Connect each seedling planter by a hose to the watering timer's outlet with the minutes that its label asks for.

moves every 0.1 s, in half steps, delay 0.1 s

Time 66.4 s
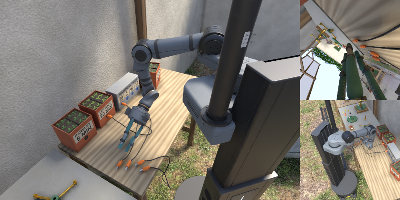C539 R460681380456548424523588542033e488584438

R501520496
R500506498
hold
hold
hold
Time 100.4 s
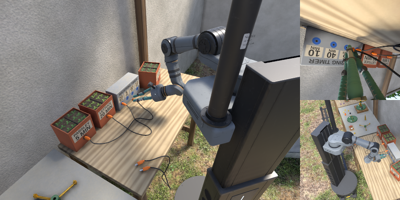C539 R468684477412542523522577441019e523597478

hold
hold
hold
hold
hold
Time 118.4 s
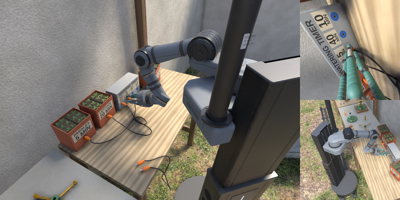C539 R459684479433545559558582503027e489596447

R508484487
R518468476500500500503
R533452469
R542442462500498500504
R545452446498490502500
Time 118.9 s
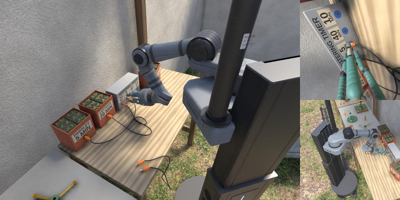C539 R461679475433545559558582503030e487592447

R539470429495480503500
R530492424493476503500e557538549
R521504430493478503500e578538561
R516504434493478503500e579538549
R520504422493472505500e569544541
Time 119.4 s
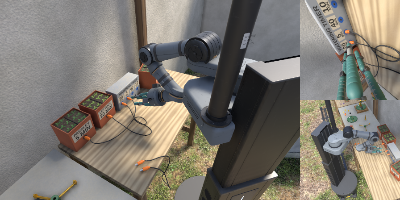C539 R472671457425547545556582508032e497597456

R525506405489468504500e561552528
R528506395488466502500e547552511
R529506393488464502500e530546501
R529508393488464502500e518542489
R529508393488466500500e509538481
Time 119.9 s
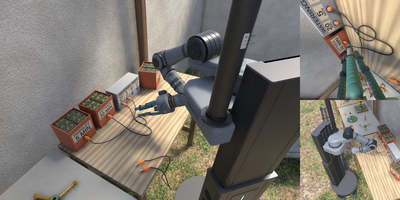C539 R478672431414548518551585515032e511609461

R529506391488468498500e504532474
R529506391488468498500e497528469
R529508391488468498500e491524466
R529508391488468496500e487522464
R529508391490468496500e480520456
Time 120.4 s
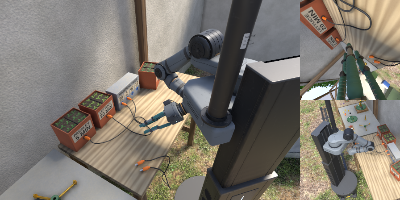C539 R486674403413548488546587520032e513619454

R529508393490468496500
R520522410490470496500
R508542436491474495500
R498548463492480497500
R493540483496486497500
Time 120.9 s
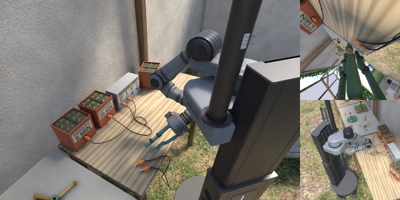C539 R492679378422549462542587524032e505622439

R495524495
R498510500
hold
hold
R483510489500500500496
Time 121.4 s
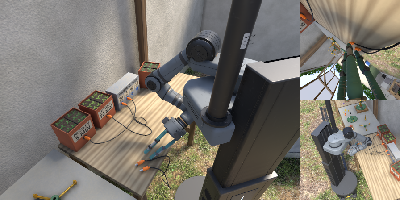C539 R491685376424549456542587525032e501622435

R469520479498500500494
R465526476e467496452
R468524483
R478522488
R487520494
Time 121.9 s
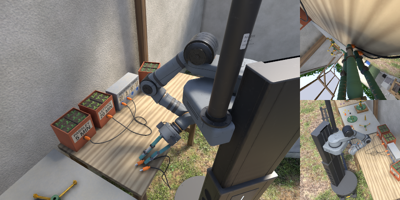C539 R484690371425549456542587525026e495621426

R494512497
R498506500500500500482
hold
R498508500
R498506502502500498500
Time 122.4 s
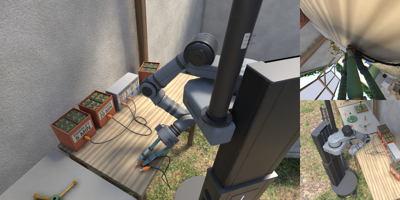C539 R482693370425548455542588524020e495622424

hold
hold
hold
hold
hold
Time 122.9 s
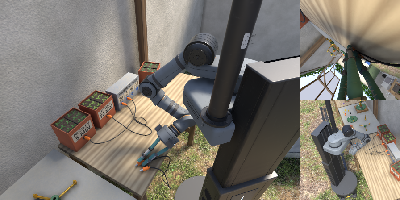C539 R482693370425548455542588524019e494622424

hold
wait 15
R498480502500504498500
R499454506498508498500
R501434518496512499500
R504428537494516501500
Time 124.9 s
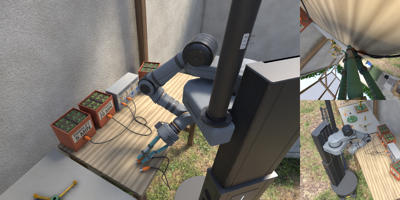C539 R482686371424550458544587522019e493620426

R509448570492522501500e542494583
R511474597490526500500e560496596
R511488609490528500500e571492602
R513492611490528500500e570486596
R513492609490526498500
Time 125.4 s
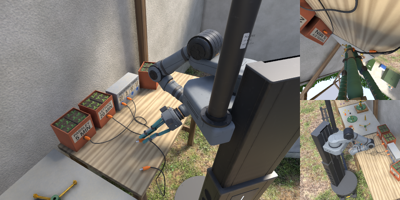C539 R485677394416547472548588505019e505617449

R511494609492526499500
R509496611492528499500
R507496610492528499500
R505498610490528498500e552464559
R503500610490528500500e547464550
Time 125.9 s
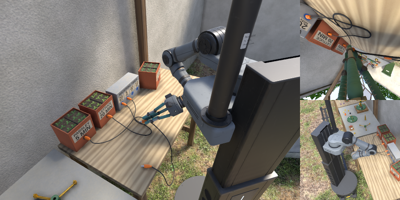C539 R487675424412546490547587485019e524609471

R501502611492526501500e546462545
R501504611492526501500e542464541
R499504609492528501500
R497506611492528501500
R497506611492528501500
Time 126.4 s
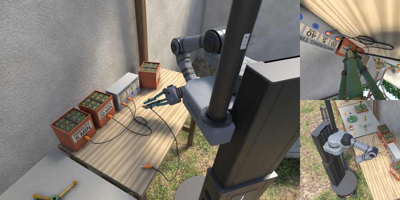C539 R487676452411545506541585467019e536599483

R497506609491526503500
R492510604492526501500
R483514597494524501500
R466520576496518501500
R453526553498512500500
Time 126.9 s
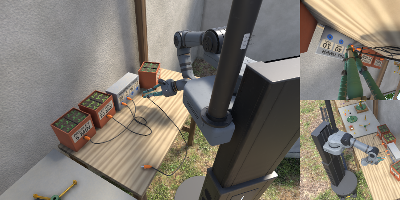C539 R484679483414545525529582451019e539592488

R457524532
R467518519500504500500
R482510509
hold
hold
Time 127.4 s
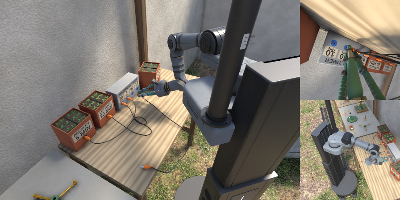C539 R475684490415545528526582449019e531594484

hold
hold
hold
hold
hold
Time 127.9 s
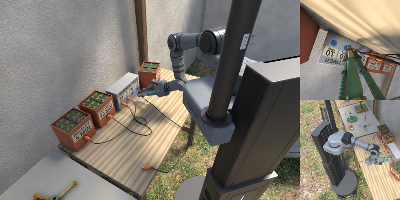C539 R475684489415545528527582449019e531594484

hold
hold
hold
hold
hold
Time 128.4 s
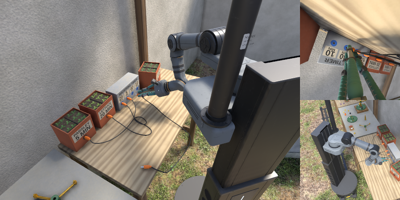C539 R475684489415545528527582449019e531594484

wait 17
R498500502
R487500506
R476500510498502500500
R474500512
R478500511
R482498511
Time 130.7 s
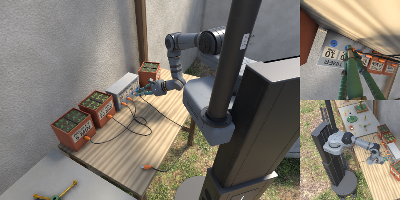C539 R471684492416545528526581448019e528593483

R484498512502500500500
R482498511
R479496515504500503500
R479496517
R477496517508502503500
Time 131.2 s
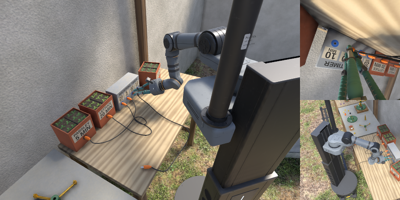C539 R468684494416545528527582449019e526592482

R475494516521502497500
R478494513532502491500
R476494510537500485500
R474492510537500485500
R472494510537500485500
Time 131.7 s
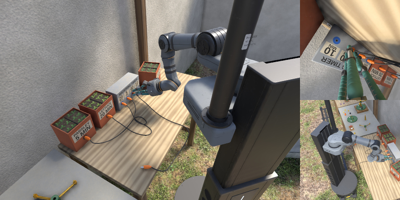C539 R467684494421548538536587465019e519591478

R472494510536498487500
R470494510538498488500
R470494510539498486500
R468494509537496485500
R468494509537496485500
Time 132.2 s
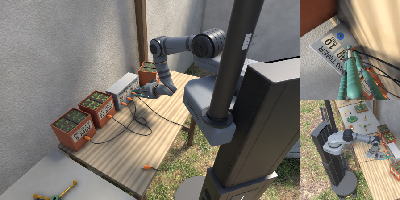C539 R466684493430547553551586492019e507593469

R468494509538496488500
R469494507536496487500
R475496506521496493500
R483496503508496499500
R492498501502498500500
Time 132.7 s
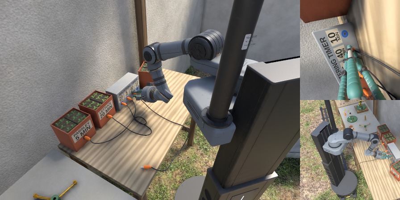C539 R466684492436543564562578511019e499597459

R498500498
R501500496500498500500
hold
hold
hold
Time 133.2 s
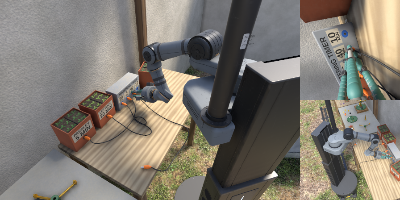C539 R466684492436543564562577511019e499597459

hold
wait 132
R498500498500500500510
R498500498500500500509
hold
hold
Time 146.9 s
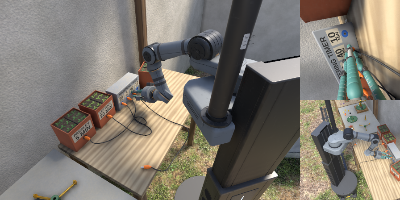C539 R466684492436542564562577511027e499597459

R500498498
R506484487
R516468474500500500503
R531454466e491476503
R543446460500498500504e502478512
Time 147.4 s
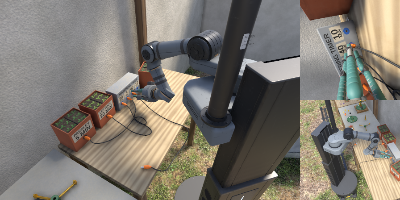C539 R468679488435543563562577511030e498595459

R543454444498492502500e516496517
R538470423495486503500e533520521
R531488406491480505500e557540527
R524500396489476506500e572550529
R522506394489476506500e581558523
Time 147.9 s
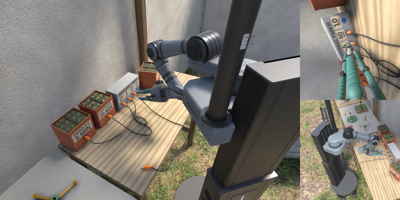C539 R478671468428545552560579514032e504595464

R522506394489476506500e580560516
R522504394487476504500e568558508
R523504392487476504500e555560500
R523504392487474504500e544558491
R523504392488474502500e533554481
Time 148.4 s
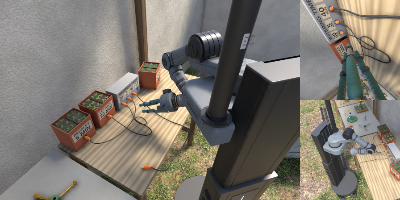C539 R484672439417546531553583517032e523611466

R523504392488476502500e524550473
R523506392486476502500e519546469
R523506392486476500500e516540464
R523506392488478498500e512536461
R525506393488478498500e510534459
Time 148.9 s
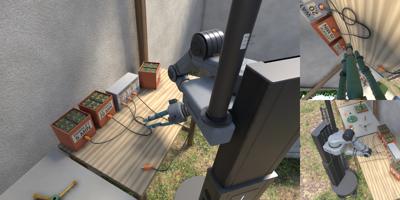C539 R490672410412547508548586518032e530625459

R525506393488476498500e508530459
R525506393488476498500e499526453
R523504392488478498500e485524443
R523504392486478496500
R522510396488478496500
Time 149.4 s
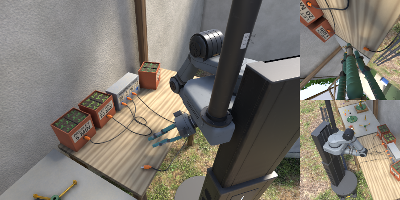C539 R497674382414548486546587518032e532633445

R513528419488480496500
R500544447490482496500
R492544474492486499500e447488478
R491536491494490497500
R494522497
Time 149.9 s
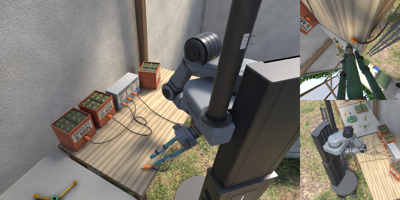C539 R498682366418548469545588517032e522634433

hold
hold
hold
R494506499500508500500
R486512496502516502495
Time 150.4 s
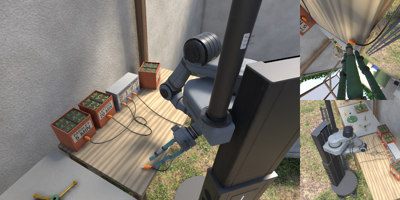C539 R497684366419549468546587517032e519633432

R481518491502522502500
R481520491500524500500
R488514496500516500500e527512484
R496504499e524506504
R498502502e522504512
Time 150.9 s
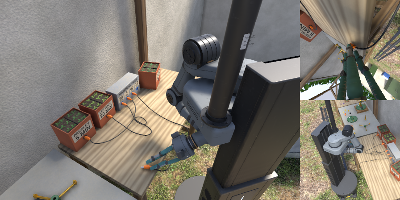C539 R493688364414548483547588510027e527638426

R492510499500506500500e520504499
R486518496500508500500e518506487
R487520494500506500500e512504490
R490518498e505502497
hold
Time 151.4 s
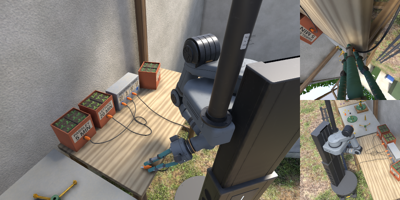C539 R490692363413548487547588508027e532639425

R497508504500500498481
hold
R497510504
hold
hold
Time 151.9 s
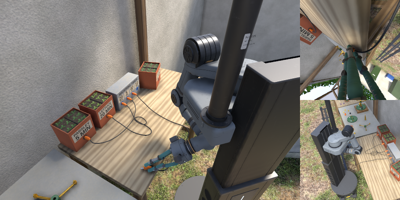C539 R490692362413548486547588507020e532639425

hold
hold
hold
hold
hold
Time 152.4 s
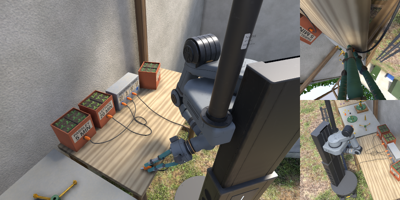C539 R490692362413548486547588507019e532639425

hold
hold
hold
hold
hold
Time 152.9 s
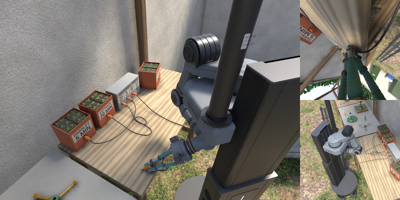C539 R490692362413548486547588507019e532639425

hold
hold
hold
hold
hold
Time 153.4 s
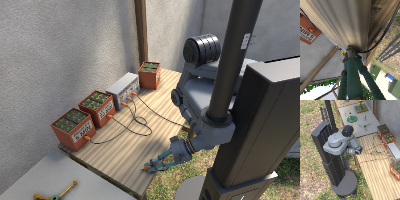C539 R490692362413548486547588507019e532639425

hold
hold
hold
hold
hold
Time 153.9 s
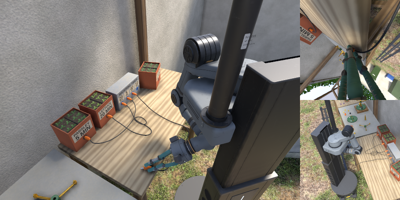C539 R490692362413548486547588507019e532639425

hold
hold
hold
hold
hold
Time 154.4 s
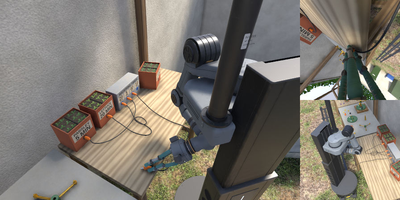C539 R490692362413548486547588507019e532639425

hold
hold
hold
hold
hold
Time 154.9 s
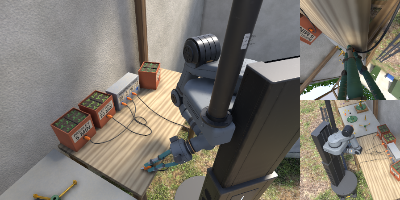C539 R490692362413548486547588507019e532639425

hold
hold
hold
hold
hold
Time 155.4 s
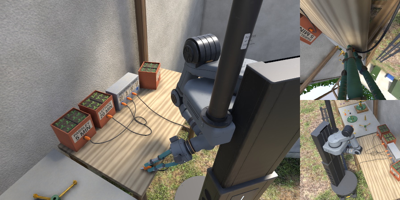C539 R490692362413548486547588507019e532639425

hold
hold
hold
hold
hold
